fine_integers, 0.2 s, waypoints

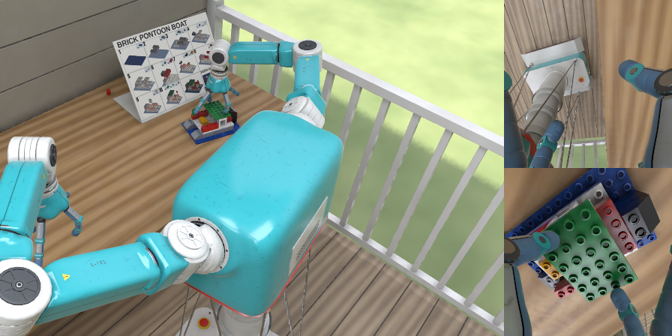R 440 -491 99, 0 0 -100, -95 31 0, 68, tips 0 -41 122, 96 0 108, 0 41 122, -96 0 109. L 331 331 301, 1 0 -100, 87 49 0, 73, tips 0 43 123, 94 0 111, 0 -43 123, -93 0 111. Base. Camera -287 727 1134, 30 -66 -68, -86 -50 10
44023,-49115,9861,18505,-25365,-25,6833,0,-4089,12153,9645,0,10838,0,4084,12164,-9605,0,10859,33054,33060,30094,15847,27065,20,7304,0,4339,12321,9383,0,11069,0,-4304,12329,-9313,0,11128,0,0,0

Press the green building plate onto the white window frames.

44085,-49117,9928,18501,-25361,-32,6822,0,-4103,12145,9637,0,10863,0,4072,12172,-9535,0,10879,33079,33062,30085,15847,27066,18,7285,0,4275,12284,9676,0,10778,0,-4260,12255,-9639,0,10813,-16,-4,-4
